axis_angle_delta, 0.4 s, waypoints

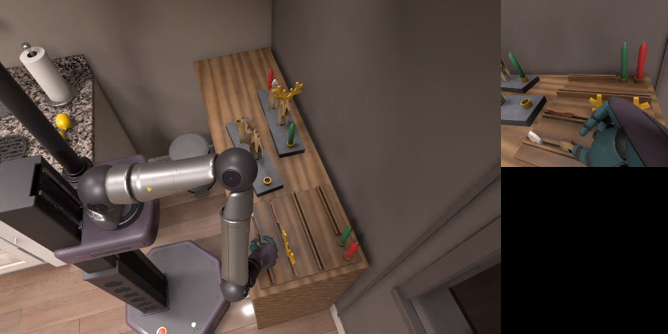R 440 -95 86, -3 72 -70, 100 4 -1, 6, tips 15 32 124, 15 62 126, 6 44 74, -10 40 66, -21 39 60. Base. Camera 364 -481 1142, 8 54 -84, 98 -21 -4

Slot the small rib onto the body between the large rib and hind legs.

position: 0.1 2.1 -3.2; rotation: -0.08 -0.99 0.06 0.3; gripper: 0.6; thumb: 0.0 -0.1 0.0; index: 0.0 0.1 0.0; middle: 0.0 0.0 0.0; ring: 0.0 0.0 0.0; little: 0.0 0.0 0.0
base: 0.0 0.0 0.0
